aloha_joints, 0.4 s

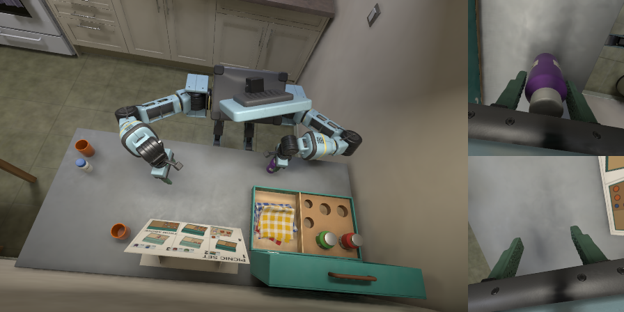R joints 139 59 -69 97 -69 109 -36, 508 -320 184, 2 24 -97, 99 -14 -1, 72. L joints 144 48 -86 132 -71 94 -9, 386 175 75, -1 0 -100, -100 7 1, 57. Torso joints 224. Base. Camera 853 -177 1111, -43 12 -90, -1 99 13
[2.508, 0.831, -1.499, 2.297, -1.241, 1.646, -0.158, 0.52, 2.431, 1.030, -1.203, 1.687, -1.211, 1.906, -0.631, 0.66, 0.224, 0.000, 0.000, 0.000]

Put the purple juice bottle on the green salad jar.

[2.508, 0.832, -1.498, 2.298, -1.240, 1.646, -0.159, 0.47, 2.431, 1.030, -1.203, 1.687, -1.211, 1.906, -0.631, 0.66, 0.224, 0.000, 0.000, 0.000]
